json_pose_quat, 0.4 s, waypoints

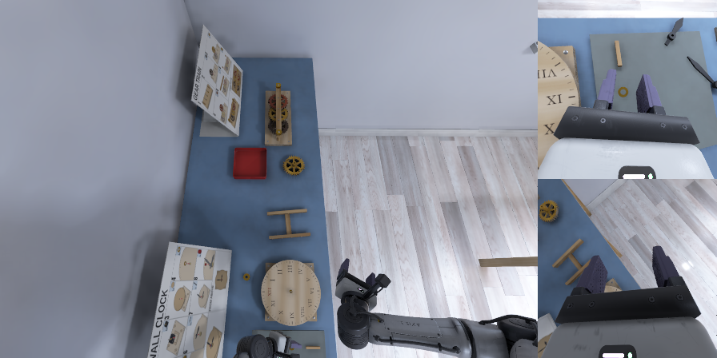R 205 -266 234, 66 -38 -64, -50 -87 0, 71. L -44 -83 58, -21 -76 -62, -97 26 0, 34. Base. Head 0 69. Camera 216 0 984, 36 0 -93, 0 -100 0
{"right": {"position": [0.205, -0.266, 0.234], "rotation": [0.109, 0.876, -0.233, 0.408], "gripper": 0.071}, "left": {"position": [-0.044, -0.083, 0.058], "rotation": [0.348, 0.548, -0.713, 0.264], "gripper": 0.034}, "base": [0.000, 0.000, 0.000], "head": [0.001, 1.202]}

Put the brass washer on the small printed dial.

{"right": {"rotation": [0.108, 0.877, -0.233, 0.407]}, "left": {"position": [-0.044, -0.083, 0.028], "rotation": [0.347, 0.546, -0.713, 0.270]}}
